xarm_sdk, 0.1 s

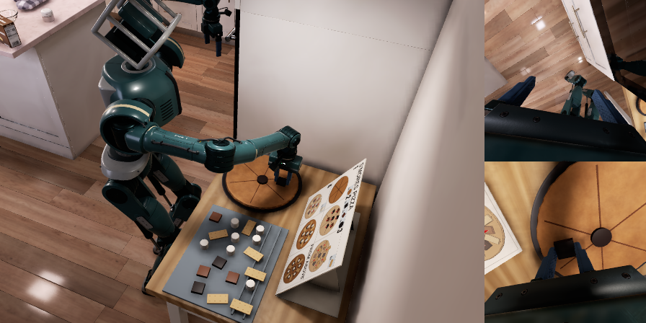R 551 -120 59, -1 0 -100, -95 30 1, 34. L 221 444 264, 1 0 -100, 52 -85 0, 110. Base. Camera 459 -1181 1176, -4 71 -70, 100 8 3
right.set_servo_cartesian([551.2, -120.1, 59.3, 179.2, -0.2, -107.4])
right.set_gripper_position(264)
left.set_servo_cartesian([220.9, 443.8, 264.3, 179.9, -0.4, 31.6])
left.set_gripper_position(850)
base.move(0.0, 0.0, 0.0)

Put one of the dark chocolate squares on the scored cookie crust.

right.set_servo_cartesian([556.6, -116.7, 56.3, 179.6, 0.0, -107.4])
right.set_gripper_position(248)
left.set_servo_cartesian([220.5, 443.7, 264.4, 179.9, -0.4, 31.6])
base.move(0.0, -0.2, 0.0)
